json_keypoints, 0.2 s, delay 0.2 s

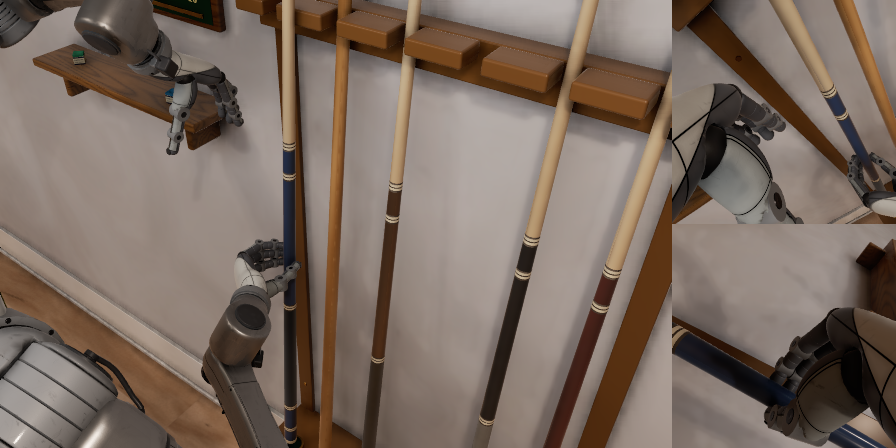R 607 -71 843, 98 -9 -16, 9 100 2, 17, tips 16 33 134, 25 67 136, 8 66 139, -12 66 132. L 520 -3 1133, 0 0 -100, -100 0 0, 104, tips 9 10 133, 25 -112 135, 6 -113 135, -11 -113 131. Camera -60 -709 1625, 63 49 -60, 61 -79 -1
{"right": {"points": [489.4, -60.8, 863.1, 605.6, -89.9, 843.0, 609.0, -52.7, 843.6], "thumb": [15.7, 33.1, 133.8], "index": [25.1, 67.2, 135.9], "middle": [7.7, 66.1, 139.1], "ring": [-11.5, 66.1, 132.0]}, "left": {"points": [520.2, -3.1, 1252.8, 458.0, -2.9, 1133.0, 581.7, -3.0, 1132.7], "thumb": [8.8, 9.9, 133.1], "index": [24.9, -112.5, 134.8], "middle": [6.5, -112.6, 135.3], "ring": [-11.4, -113.3, 131.3]}}

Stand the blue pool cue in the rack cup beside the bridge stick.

{"right": {"points": [489.2, -63.8, 858.1, 606.0, -85.6, 838.0, 608.1, -63.2, 838.3], "thumb": [20.6, 58.2, 124.9], "index": [23.8, 55.1, 132.1], "middle": [7.1, 59.5, 136.8], "ring": [-11.4, 61.1, 130.0]}, "left": {"points": [519.9, -3.1, 1252.9, 457.9, -3.1, 1133.0, 581.6, -3.2, 1132.8]}}
